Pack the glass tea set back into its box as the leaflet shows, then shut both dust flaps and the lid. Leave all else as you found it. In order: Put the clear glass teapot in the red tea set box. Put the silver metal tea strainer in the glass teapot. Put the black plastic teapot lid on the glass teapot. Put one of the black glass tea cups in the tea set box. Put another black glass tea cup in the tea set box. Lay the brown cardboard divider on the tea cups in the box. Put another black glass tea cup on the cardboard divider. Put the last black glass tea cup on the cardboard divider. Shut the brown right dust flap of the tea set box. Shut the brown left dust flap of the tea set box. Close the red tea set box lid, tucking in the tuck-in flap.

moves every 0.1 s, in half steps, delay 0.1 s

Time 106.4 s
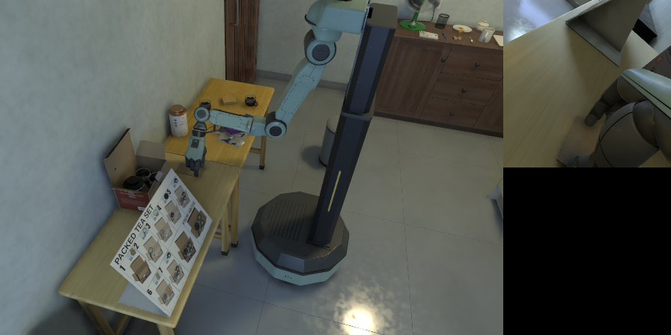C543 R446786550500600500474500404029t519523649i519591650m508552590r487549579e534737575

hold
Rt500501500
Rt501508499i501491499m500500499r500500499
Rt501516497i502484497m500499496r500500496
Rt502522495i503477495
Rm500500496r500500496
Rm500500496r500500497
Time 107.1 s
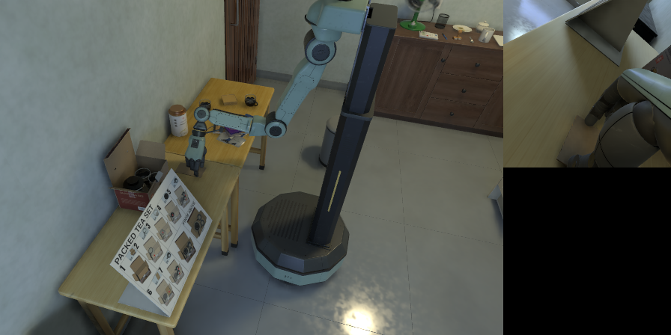C543 R446786550500600500474500404029t519524649i519591650m508552586r487549576e534737575

Rm500500496r500500497
Rm500500496r500501497
hold
R500494500m500500496r500501497
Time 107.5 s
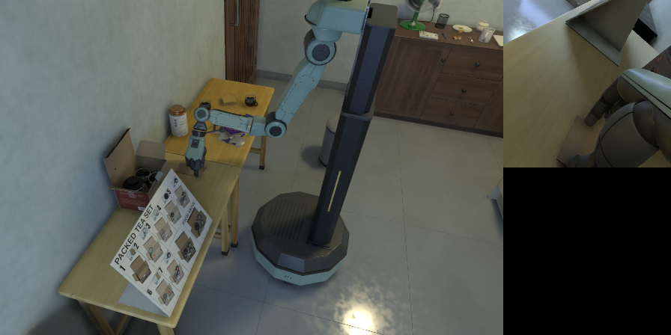C543 R446786550500600500474500403029t519524649i519591650m508552581r487549572e534737575

R500482500
R500474500m500501497r500501497
R500474500
R502474499
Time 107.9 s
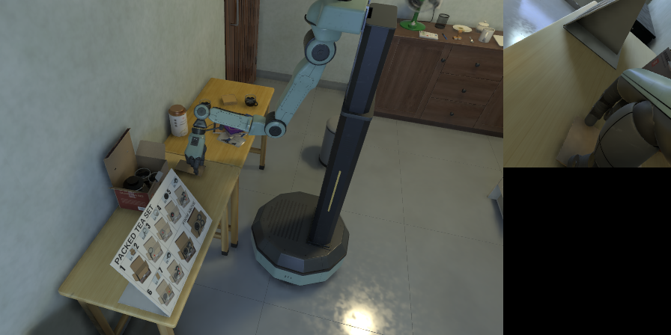C543 R446782550500600500474500404029t519524649i519591650m508553577r486550568e534737575

R504474495m500501499r500501499
R505468484502500499500
R511460472506498498500
R517446453509498498500
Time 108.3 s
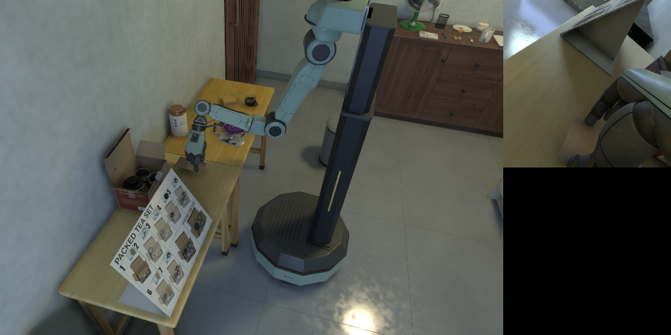C543 R447775547500600501474501404030t519524649i519591650m508554576r486552567e534736574

R519434434510498497500
R510426423512498496500
R496422416514498495500
R473420420514496495500
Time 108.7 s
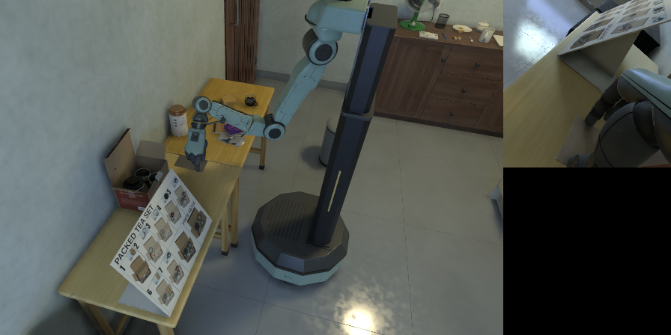C543 R450760533502599510475510404030t519524649i519591650m508554576r486552567e531735569

R449424434514496495500
R421444457511498494500
R402466478509498496500
R400486496509498498500
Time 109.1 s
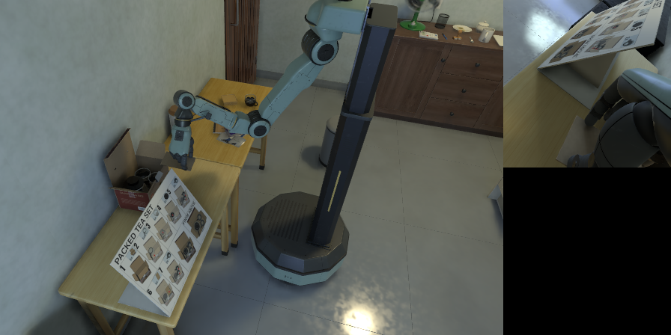C543 R436746520505598520478521405030t519524649i519591650m508554576r486552567e512724558

R408502506507498500500
R416510510506500501500
R422512513504500502500
R429514512505498504500
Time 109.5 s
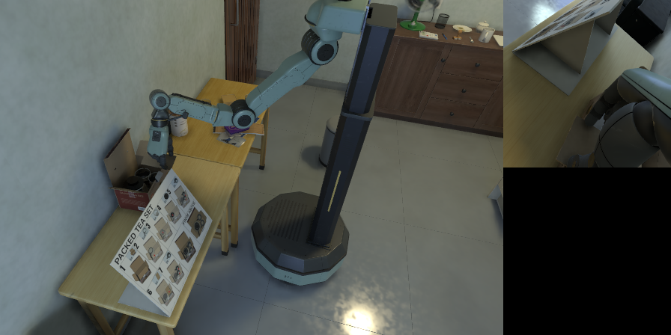C543 R417746521508596527479528406030t519524649i519591650m508554576r486552567e495709555

R437514509504498502500
R449512508504500502500
R468506507
R486504505
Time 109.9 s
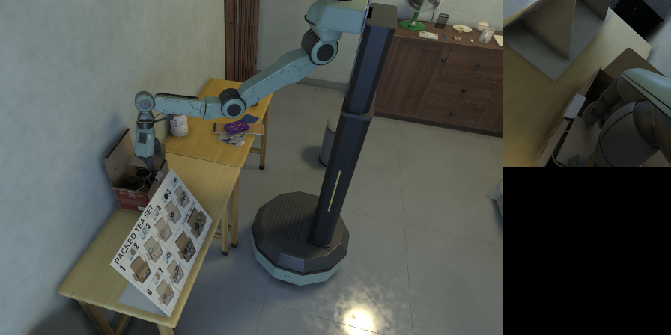C543 R404748522508595530480531407030t519524649i519591650m508554576r486552567e484696553

hold
hold
hold
R500500500
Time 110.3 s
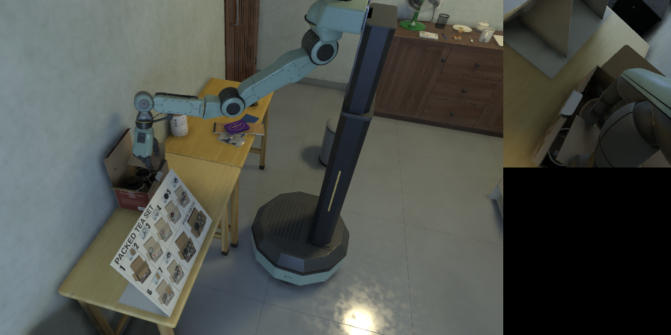C543 R403749523507595530480531407030t519524649i519591650m508554576r486552567e484694554

R500504500
R497520500500502493500
R494536502499502488500
R494544502
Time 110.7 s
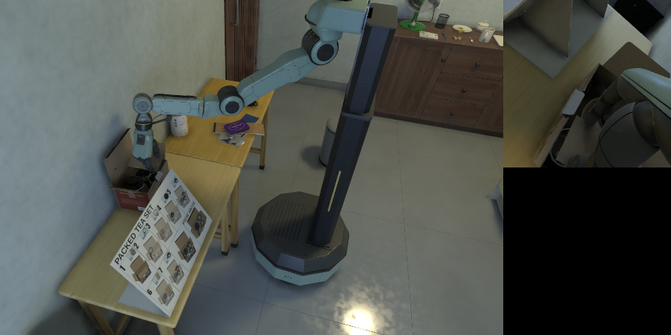C543 R403752523510595530480531407030t519524649i519591650m508554576r486552567e483693554

R500548500
R503546500
R500542500
R499534498
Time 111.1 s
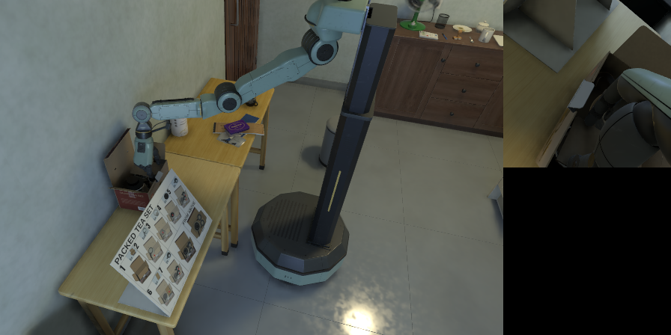C543 R403762523512595530481532407030t519524649i519591650m508554576r486552567e480689554

R499526498
R500524500500500500500
R500522500
R498512501
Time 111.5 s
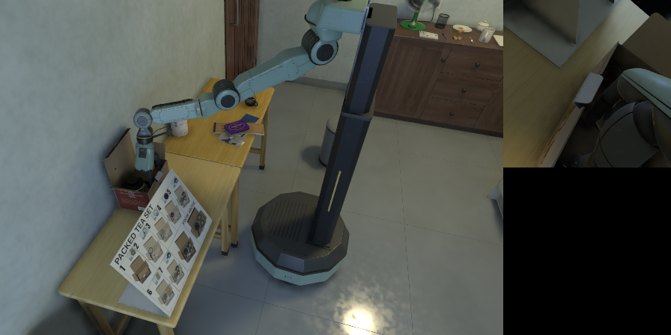C543 R403768523512595530481532407030t519524649i519591650m508554576r486552567e479685553

hold
hold
hold
Ri503479496
Rt501515497i502485497m500499503r500499503
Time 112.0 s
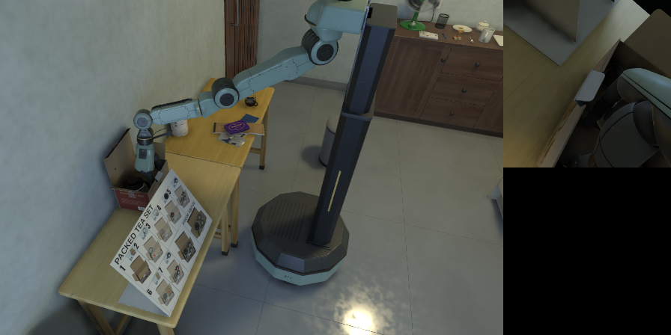C543 R403769523512595530481532407030t519524649i519591650m508554576r486552567e478683553

Rt501503499i501495499m500498509r500497508
Rt500495500i500502500m500500510r500498507
Rt500495500i500503500m500500507r500499507
Rt500495500i500504500m500500506r500499506
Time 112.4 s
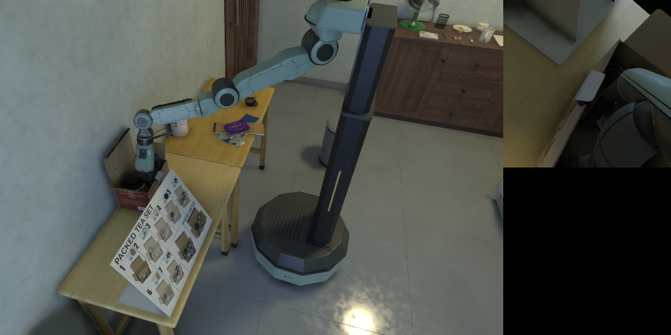C543 R403769523512595530481532407030t520522649i520591650m508552584r487549574e478683553

Rt500498500i500502500
Rr500500502
hold
hold
R500476500
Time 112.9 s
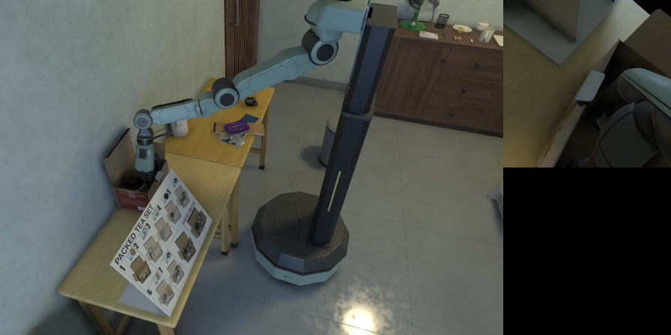C543 R403769523512595530481532407036t519518649i520594650m508552590r487548580e478683553

R500452500
R502436499
R503424500
R500426500
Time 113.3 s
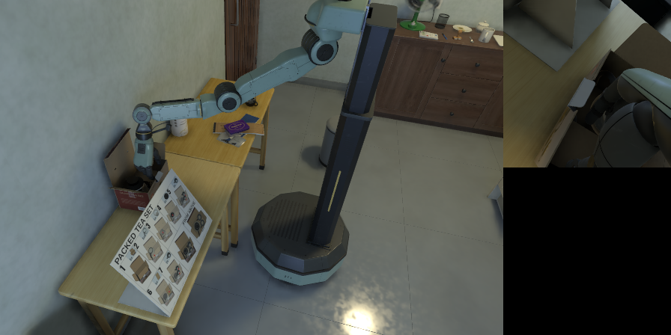C543 R403760523512595530481531407036t519518649i520594650m508552590r487548580e480689554

R500442500
R500462500
hold
hold
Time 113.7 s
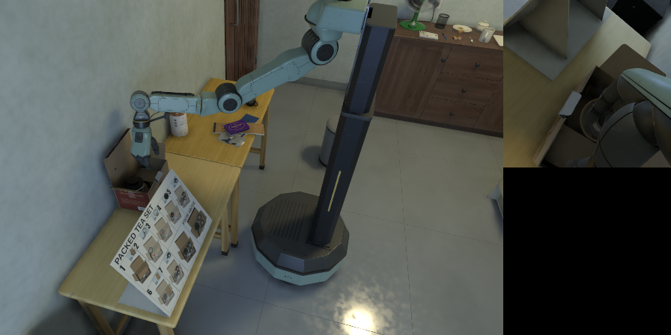C543 R403747523511595530481531407036t519518649i520594650m508552590r487548580e481689554

hold
R500498500
hold
hold
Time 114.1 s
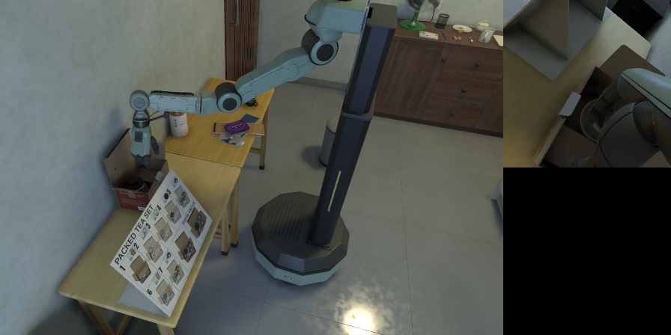C543 R403747523512595530481532407036t519518649i520594650m508552590r487548580e480689554

R500498500
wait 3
Rt500499500i500501500
Rt500493501i502509502m499501513
Rt500482501i505520501m498517540
Rt500474499i507521500m499544554
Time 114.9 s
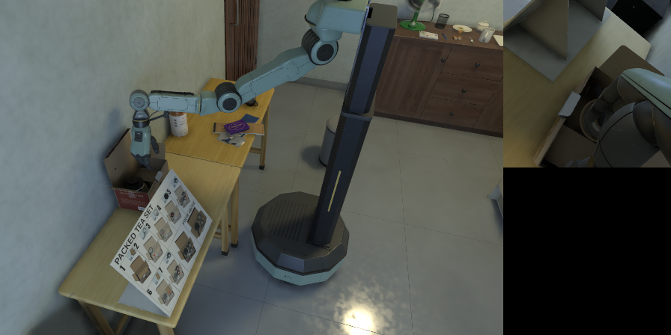C543 R403747523512595530481532407043t519514650i521601651m508552599r487548580e480689553

Rt501479498i507517498m501568542
Rt500486498i506509499m502548519
Ri504507499m501527502
Ri502504499m500512499
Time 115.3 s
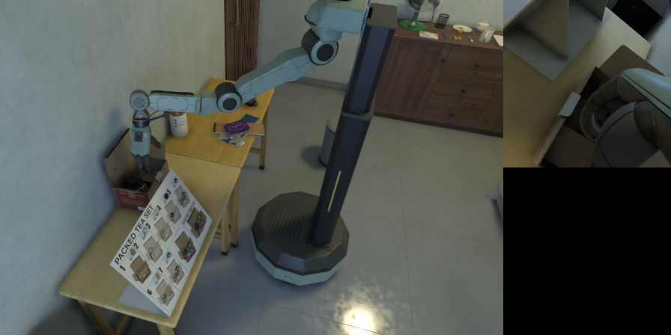C543 R403747523512595530481532407112t520488648i530622650m508616651r487548580e480689553

hold
R509496506498502501500t500503501i500497500m500494500
R525488514498504501500t500506501i500493500m500488500
R536486518498504501500t500509501i500491500m500488500
